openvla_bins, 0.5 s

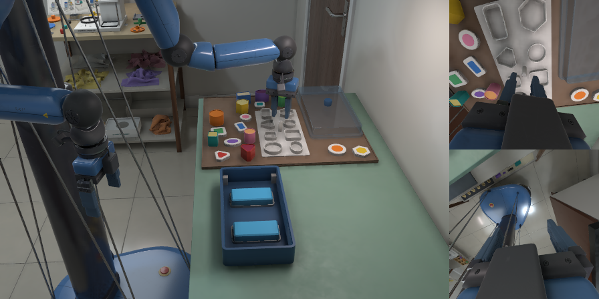R -271 105 977, 3 83 56, -23 55 -80, 94. L 186 -121 1435, 3 83 56, 94 17 -30, 32. Base. Camera 793, -3 -83 -56

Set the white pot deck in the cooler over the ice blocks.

128 128 128 128 128 128 255 129 153 145 128 128 128 87 128 128 128
